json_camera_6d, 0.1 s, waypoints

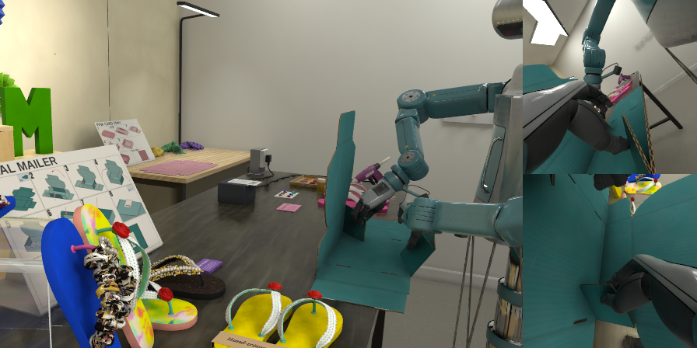R 288 140 1354, -33 76 56, -82 6 -57, 0, tips 15 39 123, 22 51 126, 6 50 124. L 374 149 1183, 0 70 72, -8 72 -69, 66, tips 15 -7 125, 21 -88 125, 4 -88 125. Base. Camera 1337, 4 -98 -19
{"right": {"position": [0.288, 0.140, 1.354], "rotation": [0.466, 0.648, -0.603, -0.821, 0.064, -0.567], "gripper": 0.000, "thumb": [0.015, 0.039, 0.123], "index": [0.022, 0.051, 0.126], "middle": [0.006, 0.050, 0.124]}, "left": {"position": [0.374, 0.149, 1.183], "rotation": [0.997, 0.052, -0.055, -0.075, 0.716, -0.694], "gripper": 0.066, "thumb": [0.015, -0.007, 0.125], "index": [0.021, -0.088, 0.125], "middle": [0.004, -0.088, 0.125]}, "base": [0.000, 0.000, 0.000]}

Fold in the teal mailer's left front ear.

{"right": {"position": [0.291, 0.149, 1.358], "rotation": [0.476, 0.638, -0.605, -0.820, 0.074, -0.567], "gripper": 0.000, "thumb": [0.020, 0.072, 0.105], "index": [0.018, 0.024, 0.112], "middle": [0.005, 0.041, 0.119]}, "left": {"position": [0.364, 0.131, 1.169], "rotation": [0.997, 0.049, -0.053, -0.072, 0.717, -0.693], "gripper": 0.068, "thumb": [0.016, -0.006, 0.124], "index": [0.021, -0.089, 0.125], "middle": [0.004, -0.088, 0.125]}, "base": [0.000, 0.000, 0.000]}
